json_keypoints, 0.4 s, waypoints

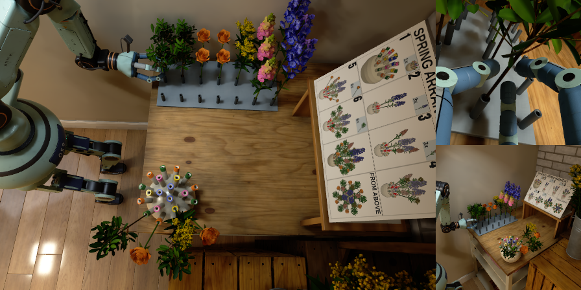R 418 243 97, 99 -10 -12, -10 -99 -3, 20, tips 0 -19 146, 15 9 147, -15 8 147. Base. Camera 589 -324 955, 4 32 -95, 100 1 4
{"arm": {"points": [299.8, 254.8, 111.2, 420.4, 262.5, 97.7, 416.3, 223.2, 96.5], "thumb": [0.0, -18.6, 146.1], "index": [15.0, 9.0, 146.5], "middle": [-14.9, 8.4, 146.9]}, "base": [0.0, 0.0, 0.000]}

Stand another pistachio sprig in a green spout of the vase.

{"arm": {"points": [300.9, 258.9, 111.0, 421.5, 266.6, 97.5, 417.5, 227.7, 96.5], "index": [15.2, 9.0, 146.5], "middle": [-14.7, 8.4, 146.9]}, "base": [0.0, -0.1, 0.000]}
